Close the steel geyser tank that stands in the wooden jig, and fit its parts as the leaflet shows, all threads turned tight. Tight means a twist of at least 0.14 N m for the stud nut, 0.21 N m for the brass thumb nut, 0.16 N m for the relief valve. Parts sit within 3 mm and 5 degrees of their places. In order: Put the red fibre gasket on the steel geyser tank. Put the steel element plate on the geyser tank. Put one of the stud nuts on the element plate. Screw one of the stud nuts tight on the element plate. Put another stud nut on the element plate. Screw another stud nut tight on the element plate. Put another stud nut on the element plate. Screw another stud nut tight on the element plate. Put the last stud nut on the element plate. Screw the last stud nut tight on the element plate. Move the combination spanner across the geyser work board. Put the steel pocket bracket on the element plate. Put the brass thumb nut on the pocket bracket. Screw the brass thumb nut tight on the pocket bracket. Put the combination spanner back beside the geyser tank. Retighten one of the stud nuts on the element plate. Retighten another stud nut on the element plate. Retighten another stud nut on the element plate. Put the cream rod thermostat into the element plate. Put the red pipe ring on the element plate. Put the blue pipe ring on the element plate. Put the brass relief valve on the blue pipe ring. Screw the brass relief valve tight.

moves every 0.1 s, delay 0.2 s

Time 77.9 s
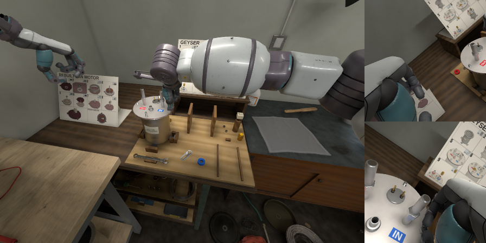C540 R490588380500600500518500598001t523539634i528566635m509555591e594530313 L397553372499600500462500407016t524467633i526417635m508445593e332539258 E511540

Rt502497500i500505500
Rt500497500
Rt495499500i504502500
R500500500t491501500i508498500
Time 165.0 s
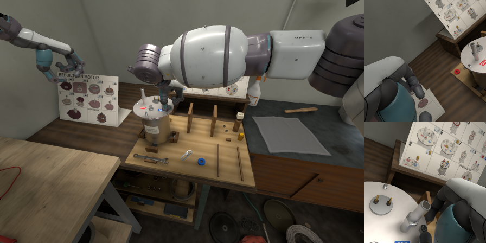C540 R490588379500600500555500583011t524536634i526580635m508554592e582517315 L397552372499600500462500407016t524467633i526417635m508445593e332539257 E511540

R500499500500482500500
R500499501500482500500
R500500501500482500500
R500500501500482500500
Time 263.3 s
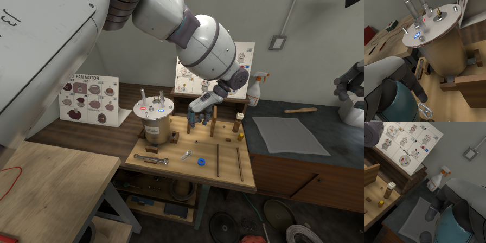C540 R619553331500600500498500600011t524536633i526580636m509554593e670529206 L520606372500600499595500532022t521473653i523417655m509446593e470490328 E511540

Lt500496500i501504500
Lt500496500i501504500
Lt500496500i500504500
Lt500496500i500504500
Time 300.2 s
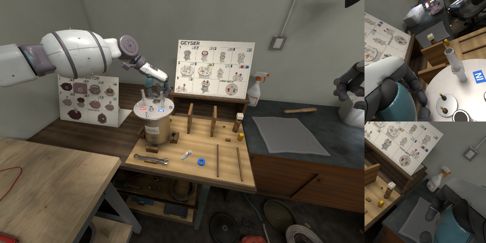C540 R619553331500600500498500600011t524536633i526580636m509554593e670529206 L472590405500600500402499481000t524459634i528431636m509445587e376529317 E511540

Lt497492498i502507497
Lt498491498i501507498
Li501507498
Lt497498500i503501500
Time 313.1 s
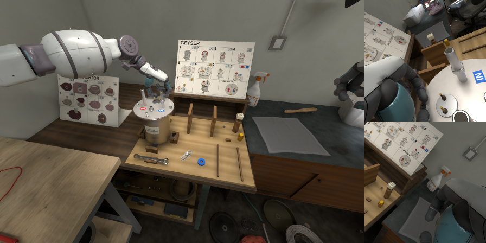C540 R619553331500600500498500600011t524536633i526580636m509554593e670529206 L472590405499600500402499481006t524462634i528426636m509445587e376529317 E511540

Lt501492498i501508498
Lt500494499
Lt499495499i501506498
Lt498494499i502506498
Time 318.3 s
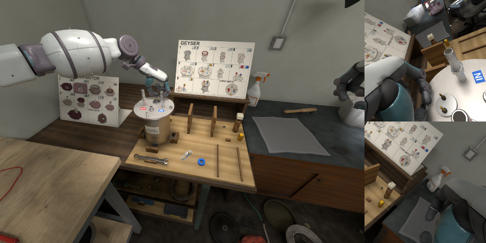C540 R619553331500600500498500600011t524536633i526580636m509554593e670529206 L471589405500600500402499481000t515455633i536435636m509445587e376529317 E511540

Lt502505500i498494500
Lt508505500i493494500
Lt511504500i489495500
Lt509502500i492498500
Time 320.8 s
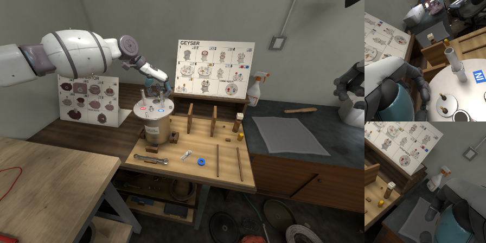C540 R619553331500600500498500600011t524536633i526580636m509554593e670529206 L472590405499600500402499481006t521462633i530426636m509445587e376529317 E511540

Lt501492499i501508498
Lt499492499i501508498
hold
Lt498495499i501506498
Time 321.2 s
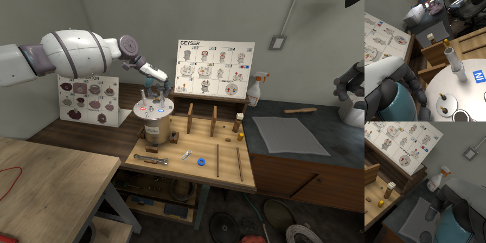C540 R619553331500600500498500600011t524536633i526580636m509554593e670529206 L472590405499600500402499481001t525459633i527430635m509445587e376529317 E511540

Lt498495498i503506497
Lt497494498
Lt497493498i504507497
Lt497493498
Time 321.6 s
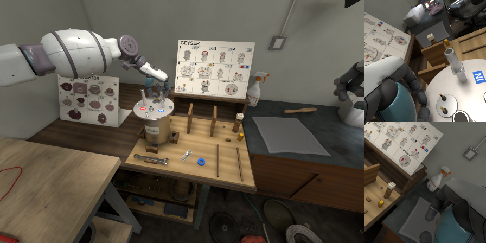C540 R619553331500600500498500600011t524536633i526580636m509554593e670529206 L472589405499600500402499481000t523458633i529431636m509445587e376529317 E511540

Lt497492498i502508497
Lt498492498
Lt500494499i500506498
Lt499497499i501503498
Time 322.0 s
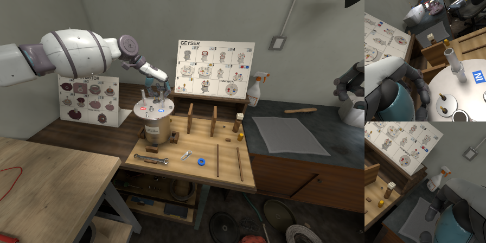C540 R619553331500600500498500600011t524536633i526580636m509554593e670529206 L472589405499600500402499481000t517456633i534433636m509445587e376529317 E511540

Lt497501500i503499500
Lt495502500i503496500
Lt498504500i502495500
Lt503506500i497494500
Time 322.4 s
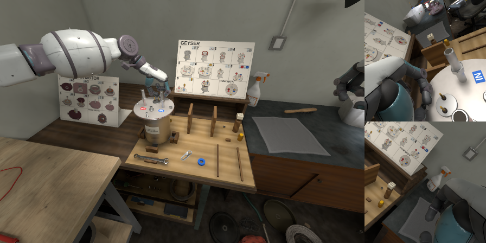C540 R619553331500600500498500600011t524536633i526580636m509554593e670529206 L471589405499600500402499481000t515455633i536435635m509445587e376529317 E511540

Lt508505500i492495500
Lt510504500i491496500
Lt499499500i501500500
Lt502499500i499497500m500500504
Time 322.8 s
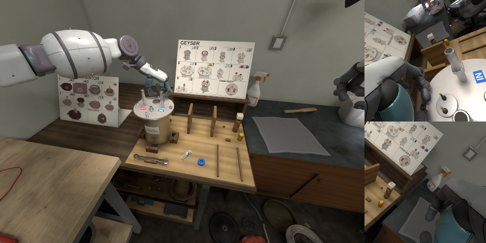C540 R619553331500600500498500600011t524536633i526580636m509554593e670529206 L472590405499600500402499481005t518462633i532427636m509445587e376529317 E511540

Lt504499500i496496500m500500506
hold
Lt503496500i497504500
Lt500494500
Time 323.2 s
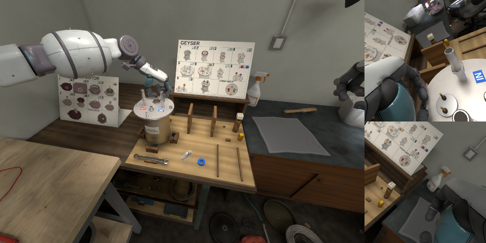C540 R619553331500600500498500600011t524536633i526580636m509554593e670529206 L472590405499600500402499481006t522461634i530424636m509445591e376529317 E511540

Li500506500
Lt500501499i501506499
Lt500501499i500501499
Lt500498498i500502498m500500498
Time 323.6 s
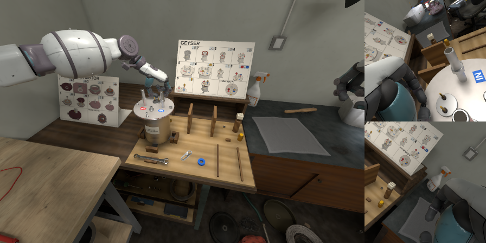C540 R619553331500600500498500600011t524536633i526580636m509554593e670529206 L471590405499600500402499481001t524458634i527428636m509445593e376529317 E511540

Lt501495498i501503498m500501496
hold
Lt501495499m500500496
Li500503499m500500496
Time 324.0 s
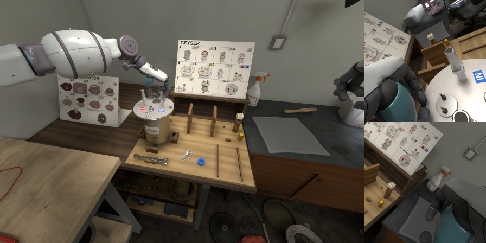C540 R619553331500600500498500600011t524536633i526580636m509554593e670529206 L472590405499600500402499481001t524459633i527430635m509445591e376529317 E511540

Lm500500496
Lm500500496
Lm500500496
hold
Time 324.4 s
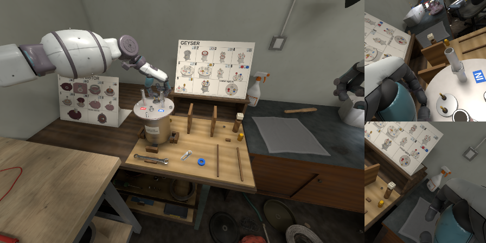C540 R619553331500600500498500600011t524536633i526580636m509554593e670529206 L472590405500600500402499481000t524458633i527430635m509446586e376529317 E511540

Lm500500496
hold
hold
Lm500498499
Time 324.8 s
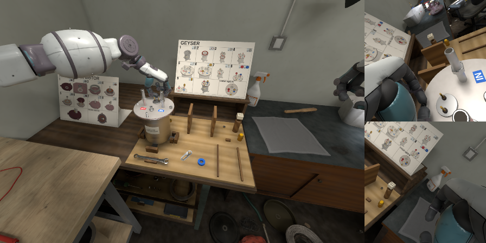C540 R619553331500600500498500600011t524536633i526580636m509554593e670529206 L472590405500600500402499481000t524458633i527430635m509446581e376529317 E511540

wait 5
Lt501497499m500500501
Lt500503500i501497500m500500502
Lt500504500i501495500m500500503
Lt500504500i500496500m500500503
Li499498500m500500503
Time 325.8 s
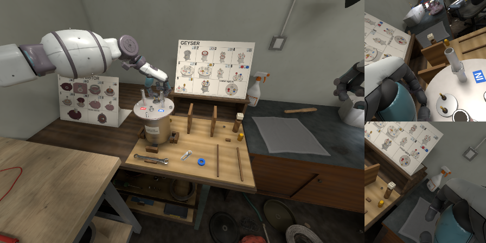C540 R619553331500600500498500600011t524536633i526580636m509554593e670529206 L472590405500600500402499481002t524458633i527429635m509444580e376529317 E511540

Lt501501500m500500503
hold
Lt501498500i500502500m500500502
Lt501494499i501506499
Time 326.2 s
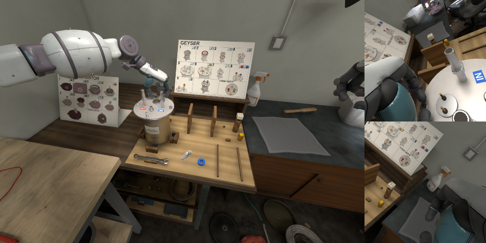C540 R619553331500600500498500600011t524536633i526580636m509554593e670529206 L472590405499600500402499481008t525462633i527425635m509444585e376529317 E511540

Lt501491498i501508498
Lt499492498i501507498m500500501
hold
Lt498494498
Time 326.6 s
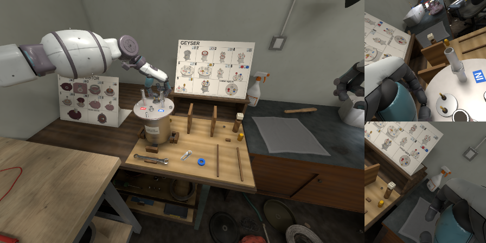C540 R619553331500600500498500600011t524536633i526580636m509554593e670529206 L472590405499600500402499481001t526458633i527430635m509444586e376529317 E511540

Lt497494498i502506498
Lt497493498i503506498
Lt496493498i503507498m500500501
Lt497492498i503507497
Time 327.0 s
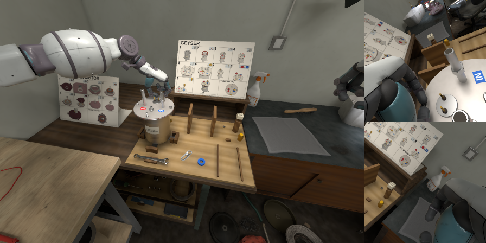C540 R619553331500600500498500600011t524536633i526580636m509554593e670529206 L472589405500600500402500481000t523457633i528430636m509444586e376529317 E511540

Lt497491498i502507497
Li501507497
Lt496497499i502502499
Lt496500499i504499499
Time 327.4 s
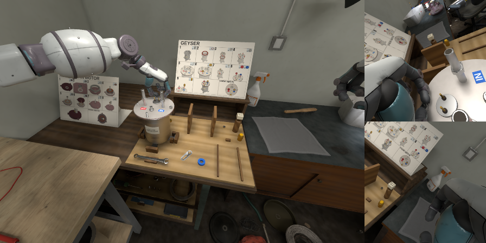C540 R619553331500600500498500600011t524536633i526580636m509554593e670529206 L471589405500600500402499481000t517456634i534432636m509444587e376529317 E511540

Lt495501499i504497499
Lt499503500i502496500
Lt504505500i496495500
Lt510506500i492495500
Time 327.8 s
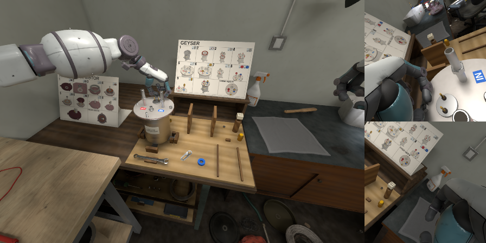C540 R619553331500600500498500600011t524536633i526580636m509554593e670529206 L472590405499600500402499481000t512456633i538430635m509444587e376529317 E511540

Lt511504500i490496500
Lt508501500i493499500
Lt504496499i497504499
Lt502492498i500507499
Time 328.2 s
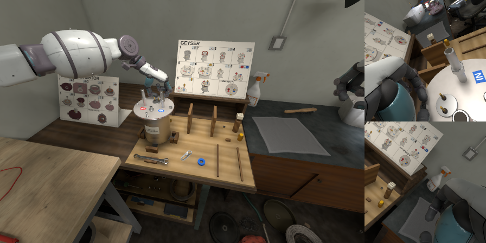C540 R619553331500600500498500600011t524536633i526580636m509554593e670529206 L472590405499600500402499481007t523462633i529425635m509444587e376529317 E511540

Lt501492499i501508499
Lt499494499i501506499
hold
Lt498494498i502505498
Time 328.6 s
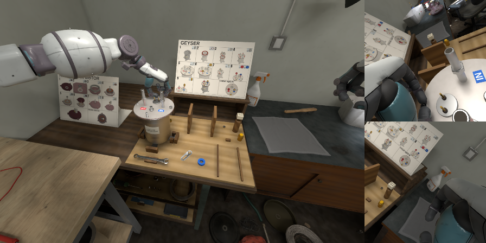C540 R619553331500600500498500600011t524536633i526580636m509554593e670529206 L472589405500600500402499481001t525458634i527430636m509444587e376529317 E511540

Lt497493497i503506497
Lt497492497i504506497
Lt497492498i503507498
Lt497492498i502507497
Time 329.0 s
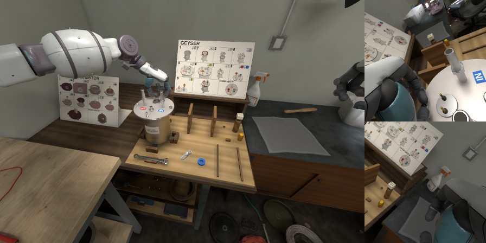C540 R619553331500600500498500600011t524536633i526580636m509554593e670529206 L472589405500600500402499481000t521457633i531431636m509444587e376529317 E511540

Lt498491498i501507497
Li500507497
Lt496498500i502500500
Lt495501500i503497500
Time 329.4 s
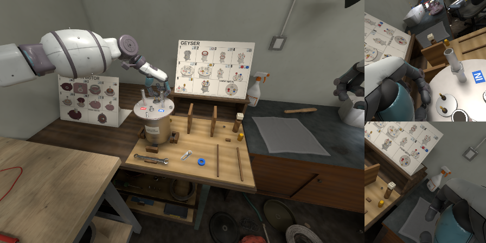C540 R619553331500600500498500600011t524536633i526580636m509554593e670529206 L471589405499600500402499481000t516455634i535434636m509444587e376529317 E511540

Lt497502499i503496500
Lt502505499i499495500
Lt507506500i493494500
Lt511505500i490495500
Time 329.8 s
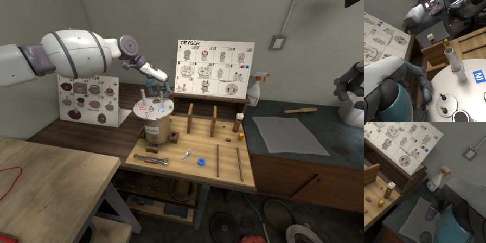C540 R619553331500600500498500600011t524536633i526580636m509554593e670529206 L472590405499600500402499481000t512456633i538431635m509444587e376529317 E511540

Lt510502500i492498500
Lt506498499i496502499
Lt502494499i499506499
Lt501492498i501508498
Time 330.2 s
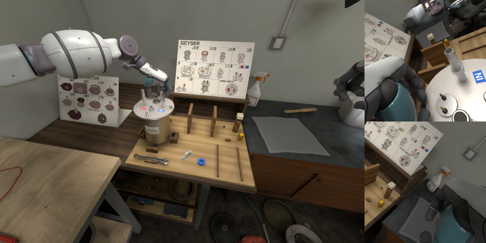C540 R619553331500600500498500600011t524536633i526580636m509554593e670529206 L472590405499600500402499481006t525461633i527426635m509444587e376529317 E511540

Lt499493499i501507499
Li501505498
Lt498494498
Lt498494498i503506498
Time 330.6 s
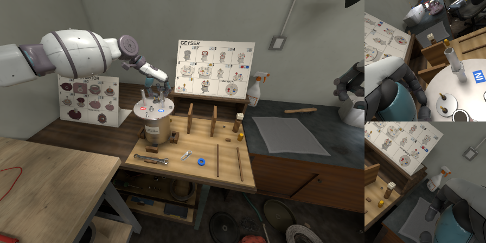C540 R619553331500600500498500600011t524536633i526580636m509554593e670529206 L472590405500600500402499481001t524458634i527430636m509444587e376529317 E511540

Lt497493498
Lt496492498i503507498
Li503507497
Lt497491498i502507497
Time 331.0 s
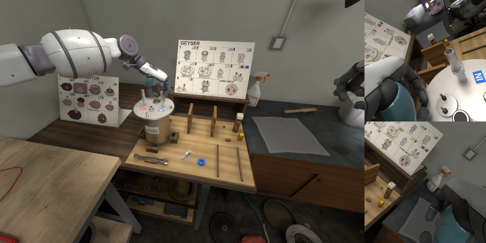C540 R619553331500600500498500600011t524536633i526580636m509554593e670529206 L472589405500600500402499481000t521457634i531431636m509444587e376529317 E511540

Li501507497
Lt496497499i502501499
Lt496500499i504498499
Lt496502499i504497500
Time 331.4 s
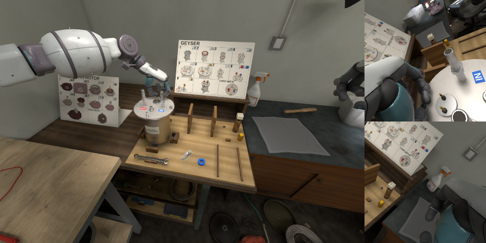C540 R619553331500600500498500600011t524536633i526580636m509554593e670529206 L471589405499600500402499481000t516455634i535434636m509444587e376529317 E511540

Lt500504499i501495500
Lt505506500i495495500
Lt510505500i490495500
Lt511504500i490496500
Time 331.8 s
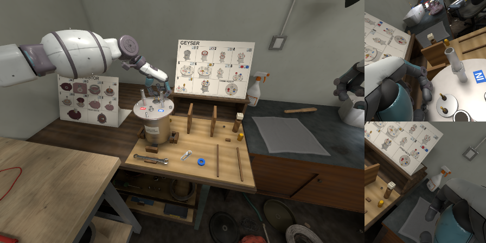C540 R619553331500600500498500600011t524536633i526580636m509554593e670529206 L472590405499600500402499481001t513458633i538429635m509444587e375529317 E511540

Lt507500500i494500500
Lt503496499i498505499
Lt501492499i500508499
Lt500492498i501508498
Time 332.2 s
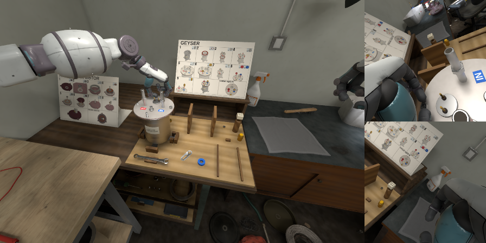C540 R619553331500600500498500600011t524536633i526580636m509554593e670529206 L472590405499600500402499481005t525460633i527427635m509444587e376529317 E511540

hold
Lt498494498i501505498
Lt498493498i502505498
Lt497493498i503506498
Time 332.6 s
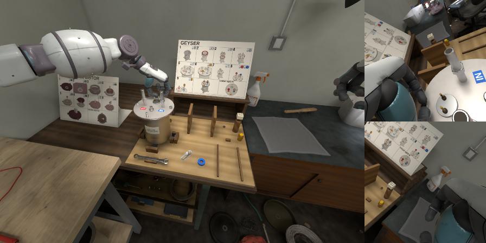C540 R619553331500600500498500600011t524536633i526580636m509554593e670529206 L472590405499600500402499481001t524458633i527430635m509444587e376529317 E511540

Lt497492498i504506498
Lt497492498i503507497
Lt497492498i502507497
Lt498492498i501507497
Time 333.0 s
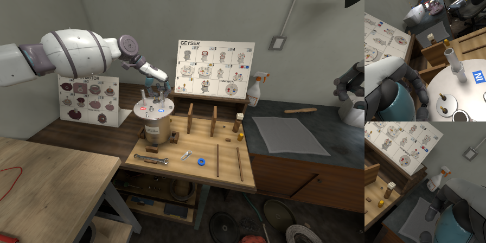C540 R619553331500600500498500600011t524536633i526580636m509554593e670529206 L472589405500600500402499481000t521457634i531431636m509444587e376529317 E511540

Lt496497499i502502499
Lt496499499i503500499
Lt495501499i504497500
Lt498502500i502496501
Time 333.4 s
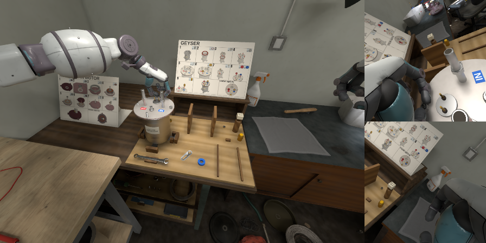C540 R619553331500600500498500600011t524536633i526580636m509554593e670529206 L471590405499600500402499481000t515455633i536433635m509444587e376529317 E511540

Lt503505500i498495500
Lt509506500i492495500
Lt511505500i490496500
Lt509502500
